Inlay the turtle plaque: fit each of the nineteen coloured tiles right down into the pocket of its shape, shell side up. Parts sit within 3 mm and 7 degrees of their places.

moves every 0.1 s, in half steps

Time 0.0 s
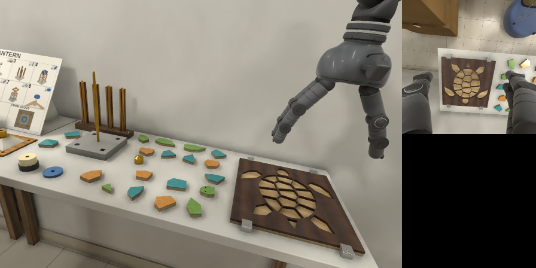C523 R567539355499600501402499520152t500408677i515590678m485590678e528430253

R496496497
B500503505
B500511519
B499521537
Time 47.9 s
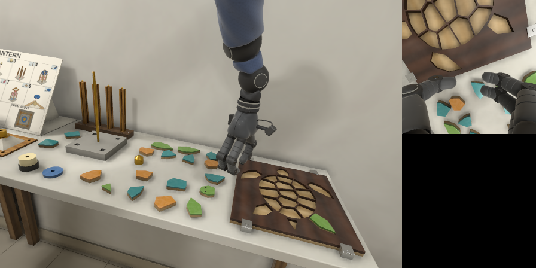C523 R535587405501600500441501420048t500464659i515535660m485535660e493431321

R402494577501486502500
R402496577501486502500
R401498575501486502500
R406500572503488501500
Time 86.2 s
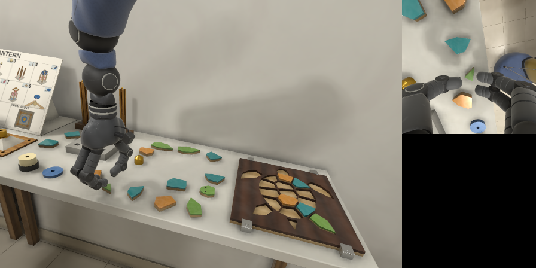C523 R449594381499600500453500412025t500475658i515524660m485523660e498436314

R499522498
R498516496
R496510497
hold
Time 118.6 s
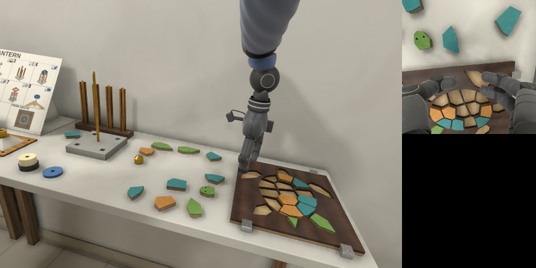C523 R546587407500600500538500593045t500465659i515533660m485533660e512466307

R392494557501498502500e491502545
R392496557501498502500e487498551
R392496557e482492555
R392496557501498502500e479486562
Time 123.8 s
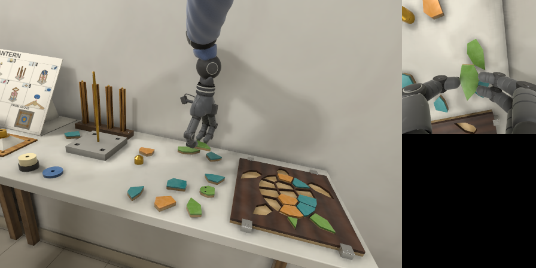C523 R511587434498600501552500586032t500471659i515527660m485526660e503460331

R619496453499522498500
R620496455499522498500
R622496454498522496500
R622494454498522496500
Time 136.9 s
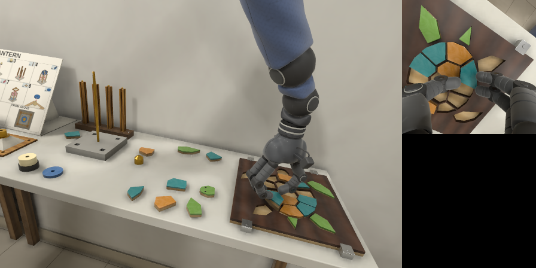C523 R561593382500600500403500474028t500473659i515522661m485524660e484428337

R497506499
R499506498
R498506496
R496506497
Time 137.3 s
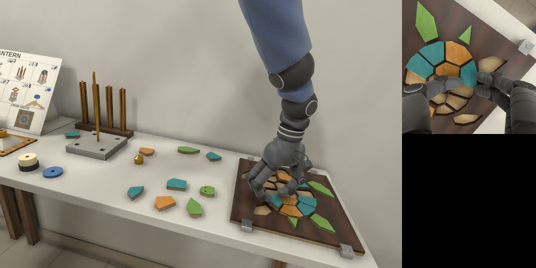C523 R561596382500600500403500474028t500473659i515522661m485524660e485430337

hold
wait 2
R499496498t500502499i500498499m500498499
Rt500499500i500499500m500499500
Rt500498500i500502500m500502500
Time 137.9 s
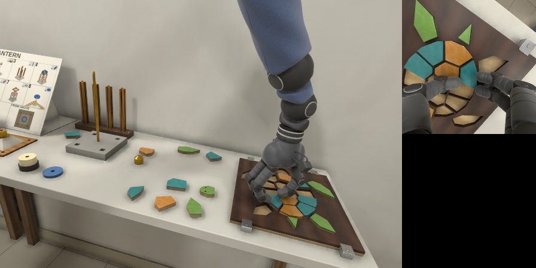C523 R561596382500600500403500474028t500472659i515522660m485524660e485430337

Rt500497500i500503500m500503500
Ri500506500m500504500
Rt500499500i500504500
hold
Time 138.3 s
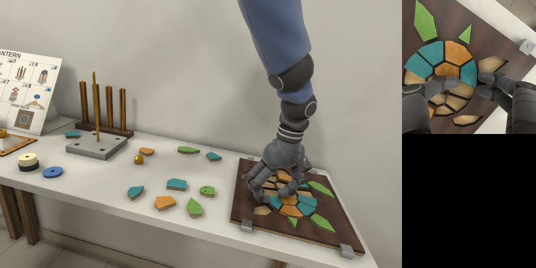C523 R561596382500600500403500474034t500470659i515527661m485528660e485430337

Rt500501500
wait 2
R496482497t500498500i500503500m500502500
R494468496
R474458493500502500500
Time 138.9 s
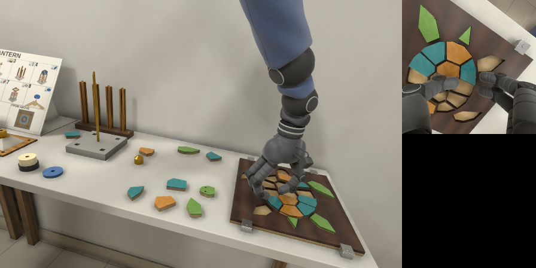C523 R560592382500600500403500474037t500469659i515530661m485529660e484428336

R448458485500506500500e479466493
R419466480500508500500e470456493
R394480474500510500500e468456489
R382490473500510500500e471458485
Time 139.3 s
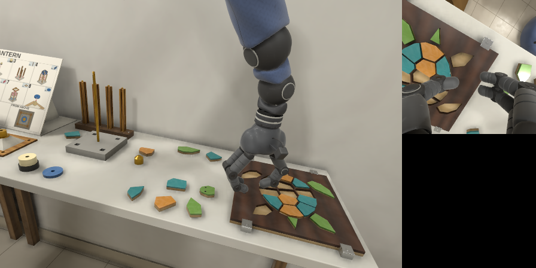C523 R541587378501600501402501480038t500469659i515530661m485529661e476416333

R380496472501510502500e472464489
R381498471499510503500
R386502471499510503500
R402508477499510503500e509492464
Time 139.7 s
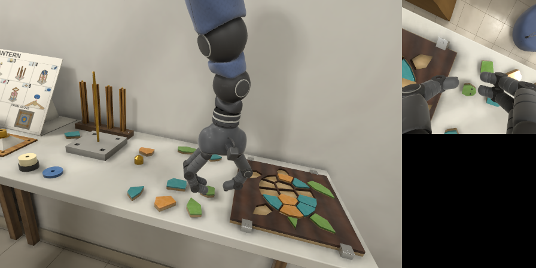C523 R517587372500600501401500488038t500469659i515530661m485529661e469407330

R423516480e538512446
R452522488498504501500e554528447
R474522493e554536460
R488514497
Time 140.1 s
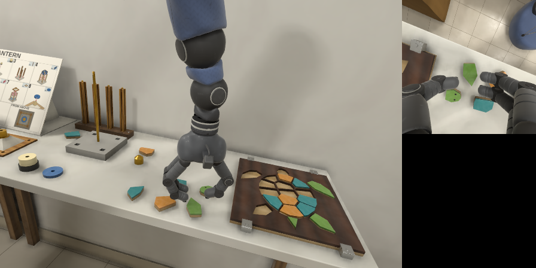C523 R508592370500600500400500490038t500469659i515530661m485529661e476409318

hold
R497496499500500500500
hold
hold
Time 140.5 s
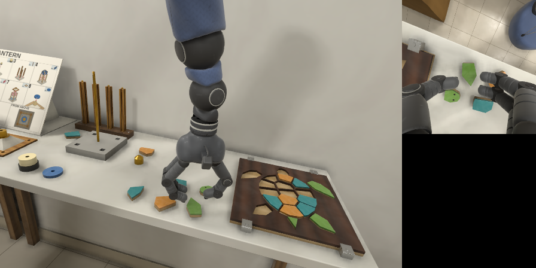C523 R508592370500600500400500490038t500469659i515530661m485529661e477410318

hold
hold
R499498498
hold
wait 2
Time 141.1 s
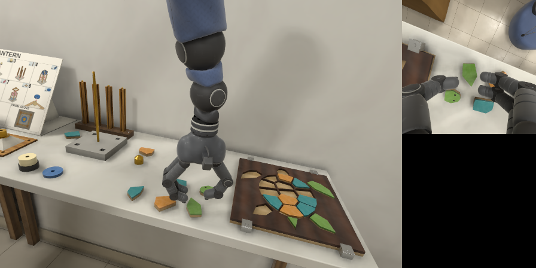C523 R508593370500600500400500490038t500469659i515530661m485529661e477410318

R499506498
R499516498
R496522497
R497520499
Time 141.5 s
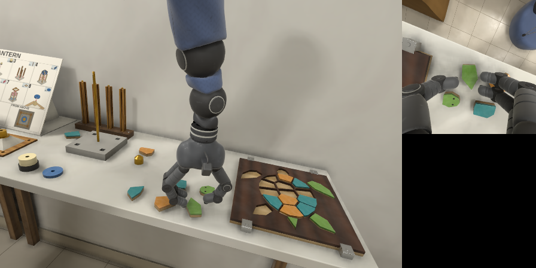C523 R508597370500600500400500490038t500469659i515530661m485529661e479413319

R498514496
R498508496
hold
R499498498
R499498498
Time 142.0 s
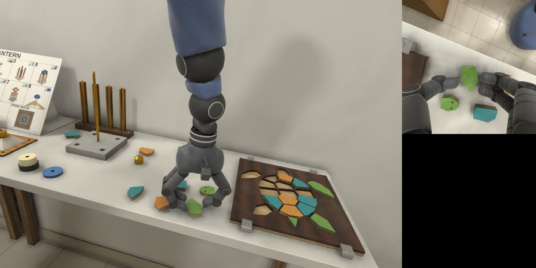C523 R508599370500600500400500490038t500469659i515530661m485529661e481415319

hold
Rt500506500i500495500m500495500
Ri500494500
Rm500494500
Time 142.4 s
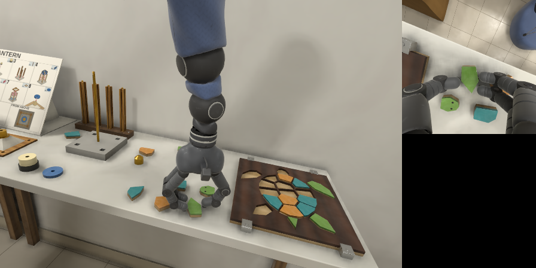C523 R508599370500600500400500490031t500473659i515527661m485526661e481415320

Rt500503500i500494500m500494500
Ri500495500
Rt500497499i500499499m500499499
Rt500499498i500498498m500499498
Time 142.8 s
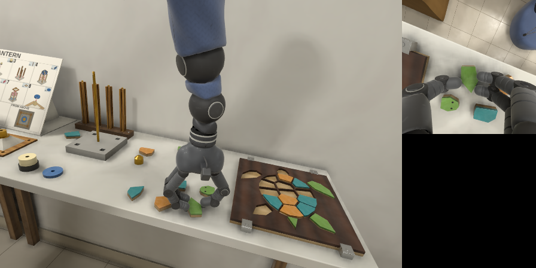C523 R508599370500600500400500490026t500474659i515523661m485522661e481415320

Rt500501498i500498498m500499498
Rt500504499i500496499m500497499
hold
Rt500503499i500497499
Rt500502499m500498500
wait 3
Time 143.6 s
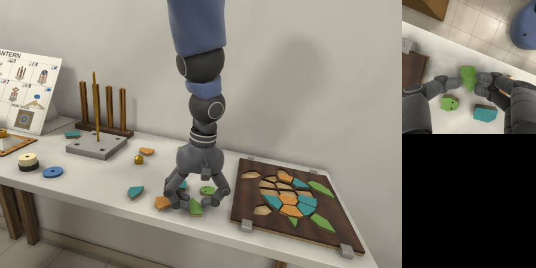C523 R508599370500600500400500490026t500473658i515523660m485521660e481415320

R499484498
R499470498500496500500
R506458499500480500500
R517452498500462500500e498488474
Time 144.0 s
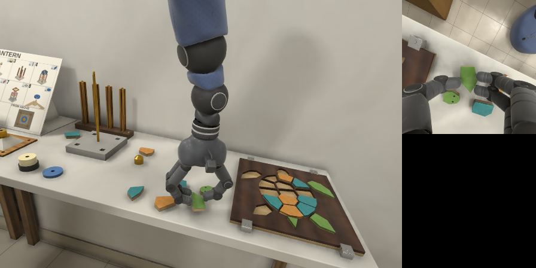C523 R509593370500600500402500481026t500473658i515523660m485521660e478411318

R538456499500444500500e501494479
R555468498500432500500t500503499m500498499e495498507
R564480500500424500500i500497499e492504533
R564488500500420500500t500504499i500496499m500497499e493510541
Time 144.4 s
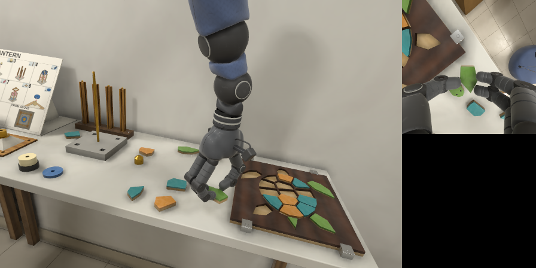C523 R521587371499600500424500434026t500473659i515523660m485521660e476409318

R564492498500418500500e497514544
R562494499502418499500e500520545
R564496498502418499500e503524547
R564498498502418499500e506530548
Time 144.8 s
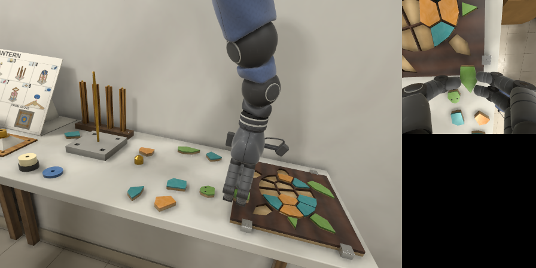C523 R535587371499600500476500403026t500473659i515522661m485521660e474411327

R565500497501422497500
R564504498501426497500
R556510497500436500500
R546514498500450500500
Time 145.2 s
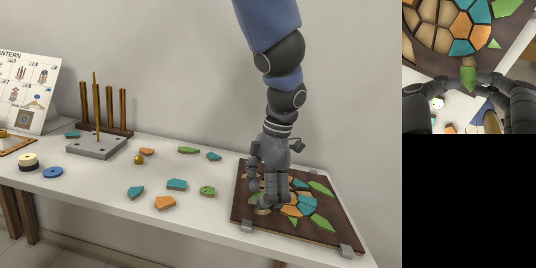C523 R548589371499600500527500404026t500473659i515522661m485521660e475417336

R528520498502468499500
R510520497502484499500
R501512497i500497499
Rt500503498m500498499
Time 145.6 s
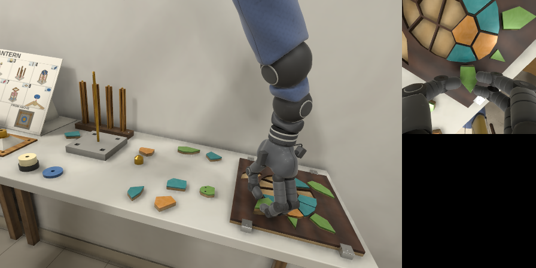C523 R551593370499600500537501407026t500473659i515522661m485521660e478422339

hold
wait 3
R497496499
hold
hold
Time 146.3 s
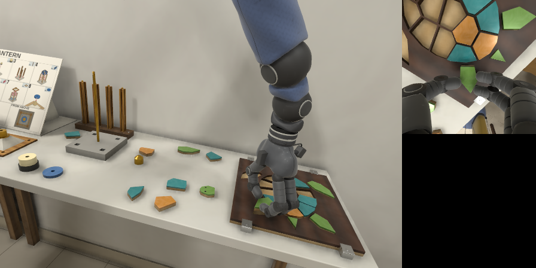C523 R551593371499600500537501407026t500473659i515522661m485521660e478422339

hold
R496500497501498497500
R496504497
R496508497
R499512498
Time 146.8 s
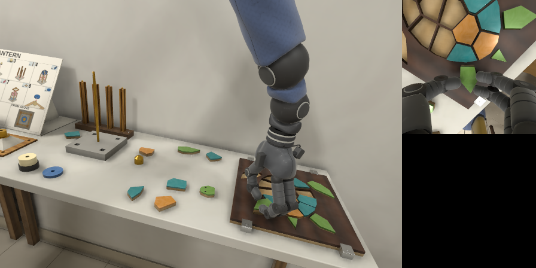C523 R551594371500600501538500407026t500473659i515522661m485521660e478422339

R499512498
R497508499
R497502499
hold
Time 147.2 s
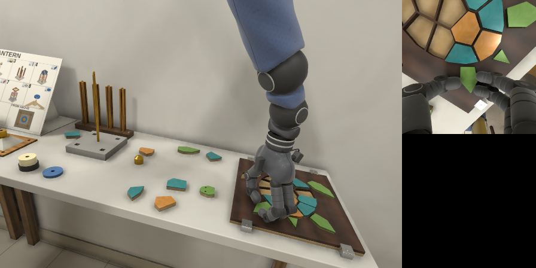C523 R551597371500600501538500407026t500473659i515522661m485521660e479424340

hold
Rt500502499i500499499m500499499
Rt500500499i500499500m500499500
Rt500498500i500502500m500502500
Rt500497500i500503500m500503500
Ri500504500m500504500
R498498496t500499500m500504500
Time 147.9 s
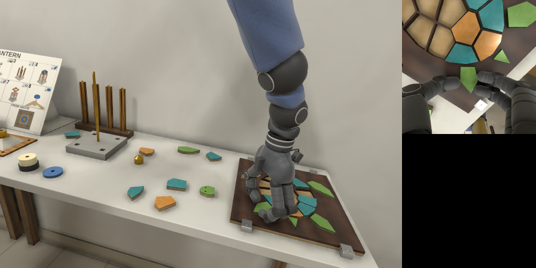C523 R551597371500600501538500407031t500471658i515526661m485524660e479424340

Rt500501500m500503500
hold
Ri500500499
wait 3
R497484499500498500500t500493500i500508500m500508500
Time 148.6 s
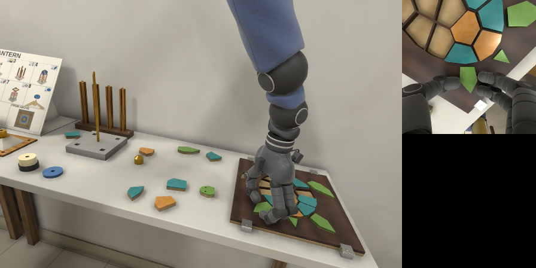C523 R551597371500600501538500407032t500472658i515526660m485526660e479424340

R496470500500494500500e493498508
R483458506500482500500
R468454511500468500500
R448460521500452500500
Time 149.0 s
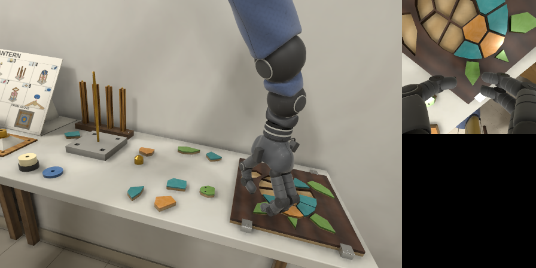C523 R548590372500600501550501413046t500465658i515534660m485534660e473418342

R434472528500440500500e471480514
R424486535500432500500e490482489
R419494535499428503500e504486476
R421498534498430501500e510492475
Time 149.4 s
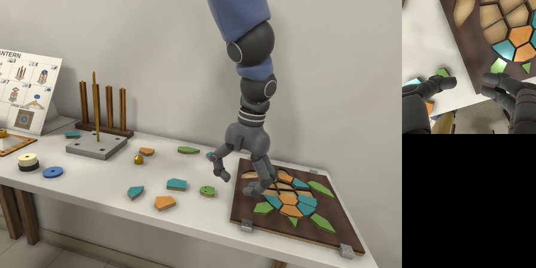C523 R532587379500600501585501447047t500465658i515534660m485534660e467412341

R425504532500434500500e516500474
R432510529500446500500e526510476
R444516523498458501500e534520479
R465520515499472503500e534528488
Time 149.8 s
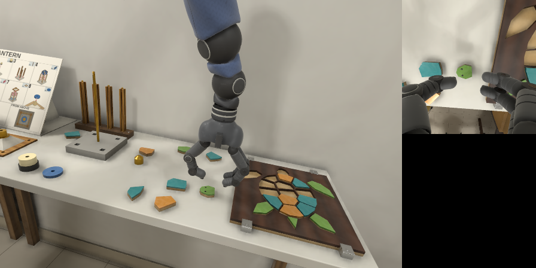C523 R518589386500600500599500485047t500465658i515534660m485534660e470411335

R481520507501482502500e529530495
R492510502e520520499
R496500497500498500500e512514503
hold
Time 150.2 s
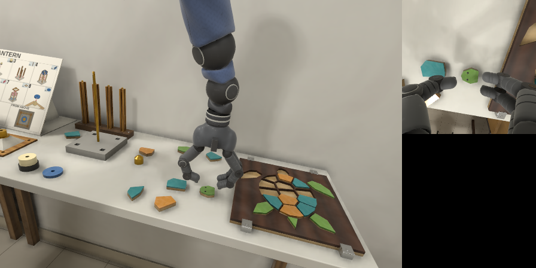C523 R516593387499600500600501494047t500465658i515534660m485534660e473413334

hold
R499506498
R500516500
R500522500
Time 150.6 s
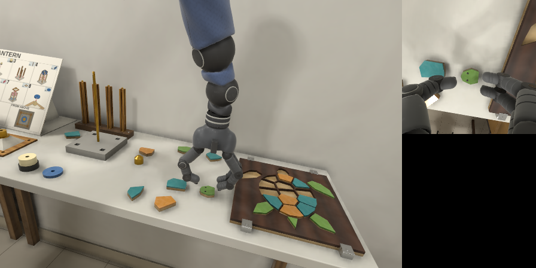C523 R516594387499600500600501494047t500465658i515534660m485534660e474415335

R499520498
R496516497
R496508497
hold
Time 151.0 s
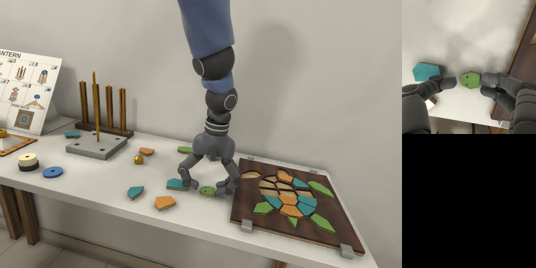C523 R516599387499600500600501493047t500465658i515534660m485534660e476418336

R499498498
hold
hold
Rt500503500i500496500m500496500
Rt500509500i500495500m500495500
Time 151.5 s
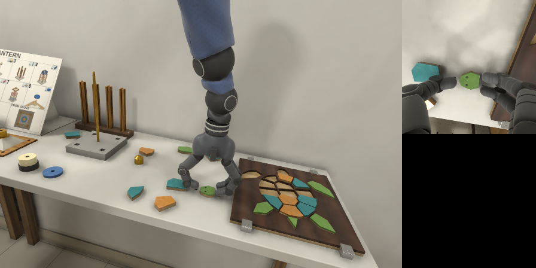C523 R516599387499600500600501493047t500465658i515534660m485534660e476418336

Ri500495500m500495500
Rt500505500i500495500m500495500
Rt500502500i500495500m500495500
Rt500499500i500499500m500499500
Rt500501499i500499499m500499499
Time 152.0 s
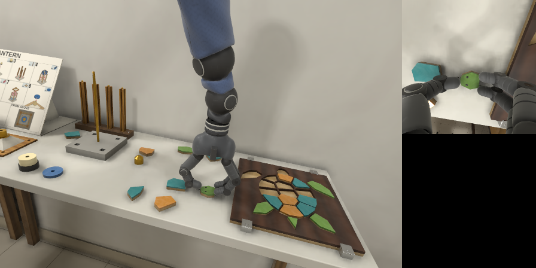C523 R516599387499600500600501493034t500471659i515528660m485528660e476418336

Rt500502498
Rt500503498i500498499m500498499
hold
Rt500503499
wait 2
R496484497
